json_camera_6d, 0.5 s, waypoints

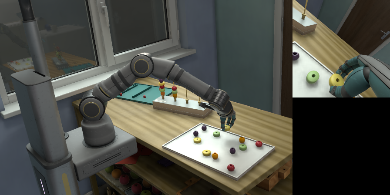R 342 124 1420, 1 85 53, 72 -37 59, 26, tips 13 19 104, 20 57 105, 6 57 105. Base. Camera 746, -12 -92 -37
{"arm": {"position": [0.342, 0.124, 1.420], "rotation": [-0.693, -0.375, 0.616, 0.721, -0.371, 0.585], "gripper": 0.026, "thumb": [0.013, 0.019, 0.104], "index": [0.020, 0.057, 0.105], "middle": [0.006, 0.057, 0.105]}, "base": [0.000, 0.000, 0.000]}

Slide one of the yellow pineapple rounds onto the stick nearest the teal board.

{"arm": {"position": [0.268, -0.025, 1.546], "rotation": [-0.770, -0.338, 0.541, 0.638, -0.389, 0.665], "gripper": 0.011, "thumb": [0.014, 0.032, 0.102], "index": [0.019, 0.051, 0.104], "middle": [0.006, 0.051, 0.103]}, "base": [0.000, 0.000, 0.000]}
